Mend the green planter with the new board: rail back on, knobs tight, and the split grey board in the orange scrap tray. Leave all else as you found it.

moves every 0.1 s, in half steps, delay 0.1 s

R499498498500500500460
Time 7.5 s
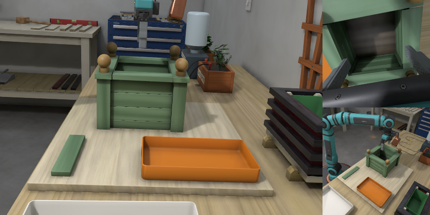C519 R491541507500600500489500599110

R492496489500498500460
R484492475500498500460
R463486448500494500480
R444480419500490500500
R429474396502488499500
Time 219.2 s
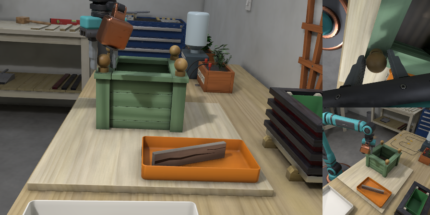C519 R469553475500600500570500572044

R497498500502344499500
R497496500500344497500
R499496498499344498500
R499498498500342500500
R499498498500342500500
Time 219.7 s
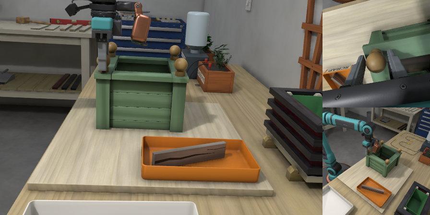C519 R469553475500600500473500596044

R497498500500342500500
R497498500500342500500
R497498500500342500500
R499498498500342500500
R499498498500344500500
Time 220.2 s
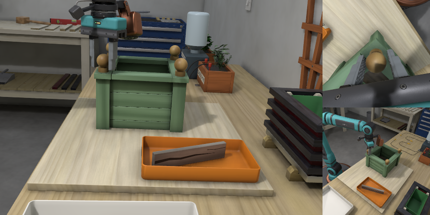C519 R469553475500600500403500525044

R499498498500344500500
R497498500500344500500
R497498500500342500500
R497498500500342500500
R499498498500342500500
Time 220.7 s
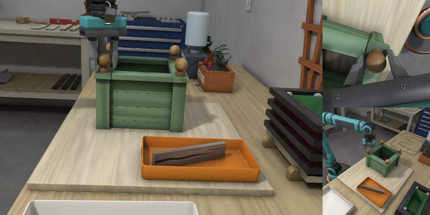C519 R469553475501600500423501437044

R499498498498342501500
R499498498498350501500
R497498500498390501500
R498498501500434500500
hold
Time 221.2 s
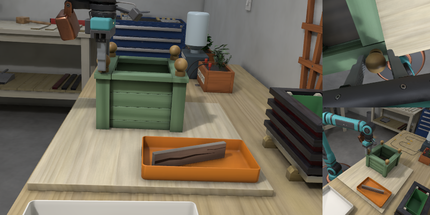C519 R469553475500600500509500400044

hold
hold
hold
R497498500500546500460
R497498500500594500460
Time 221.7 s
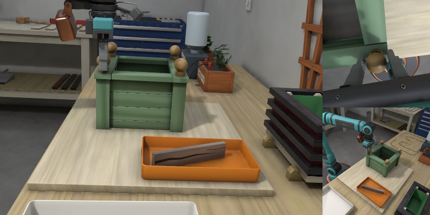C519 R469553475500600500513500401044

R497498500500632500460
R497498500500650500500
R497498500500654500500
R497498500500656500500
R497498500500658500500
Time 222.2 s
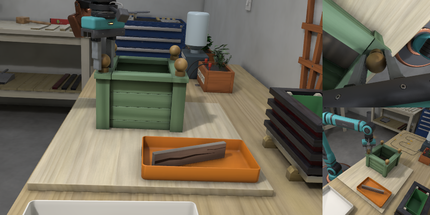C519 R469553475500600500426500433034

R497498500500658500500
R497498500500658500500
R497498500500656500500
R497498500500656500500
R499498498500658500500
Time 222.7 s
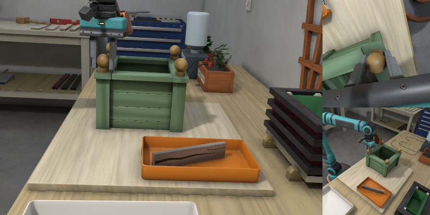C519 R469553475500600500405500531034

R499498498500658500500
R499498498500658500500
R499498498500658500500
R499498498500658500500
R499498498500656500500
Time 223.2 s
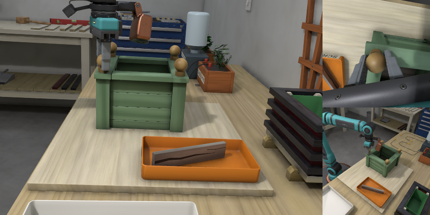C519 R469553475500600500469500595034

R499498498500656500500
R499498498500656500500
R499498498500658500500
R499498498500658500500
R499498498500658500500
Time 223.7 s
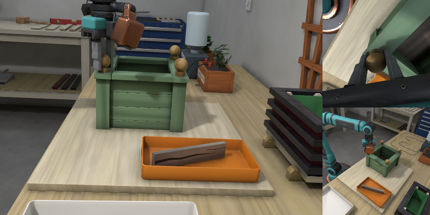C519 R469553475500600500574500568034

R499498498500658500500
R499498498500658500500
R499498498500658500500
R499498498500650500500
R499498498500614500500
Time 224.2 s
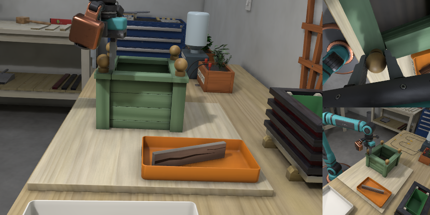C519 R469553475500600500598500482034

R499498498500570500500
hold
hold
hold
hold
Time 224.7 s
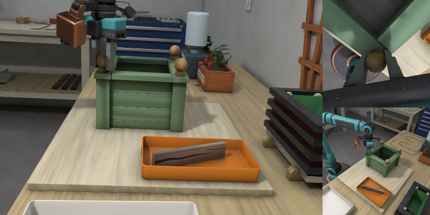C519 R469553475500600500584500446034

R499498498500504500540
R499498498500504500540
R499498498500504500540
R497498500
hold
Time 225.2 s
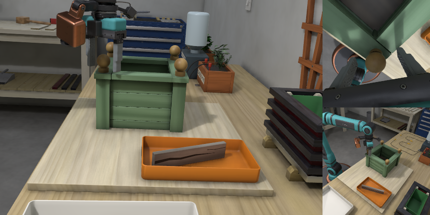C519 R469553475500600500583500445080

hold
R497494500
R497478500
R497456500500498500500
R497420502500494500500
R490390507500486500500
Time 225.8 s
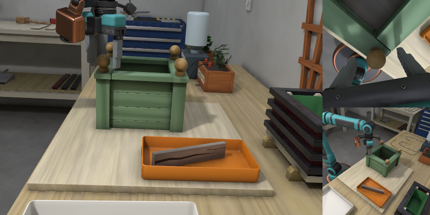C519 R469550475500600500583500445080

R474378519500462500500
R455384534500434500500
R437404550500408500500
R428422557500392500500
R424438559500388500500
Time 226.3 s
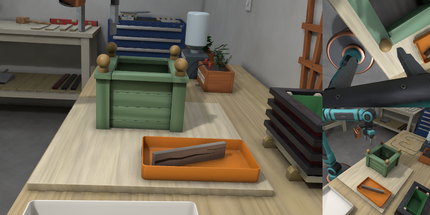C519 R461528481500600500599500484080

R429448556500394500500
R444460545502416499500
R458472531502438499500
R474484519501464502500
hold
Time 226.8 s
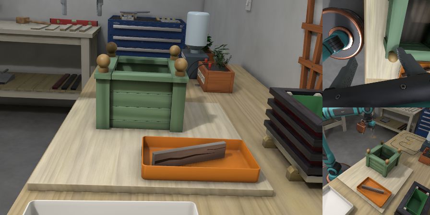C519 R451521490501600500593499536080

hold
hold
hold
hold
hold
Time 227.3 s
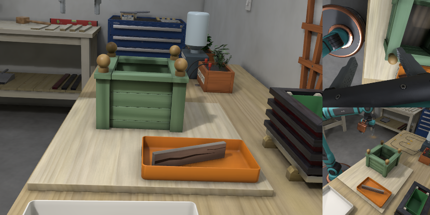C519 R450520490500600500591500540080

hold
hold
hold
hold
hold
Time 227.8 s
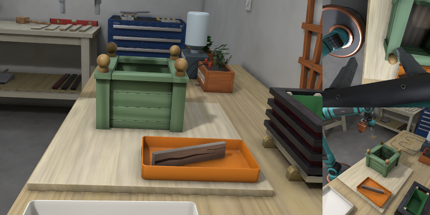C519 R450520490500600500592500540080

done
